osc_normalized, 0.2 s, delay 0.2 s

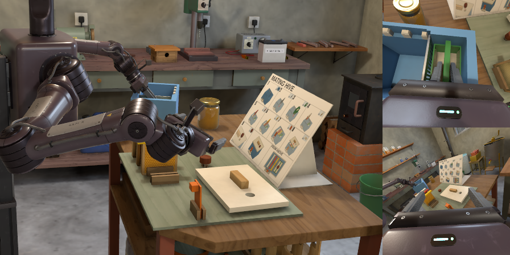R 322 -506 372, 76 63 -15, 56 -76 -34, 110. L 628 462 162, 58 -32 -75, -48 -88 0, 21. Base. Camera -299 -1601 792, 45 84 -31, 89 -46 5

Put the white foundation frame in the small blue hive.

[0.000, 0.000, 0.000, 0.000, 0.000, 0.000, -1.00, -0.052, 0.028, 0.163, 0.000, 0.000, 0.000, 0.62, 0.000, 0.000, 0.000]
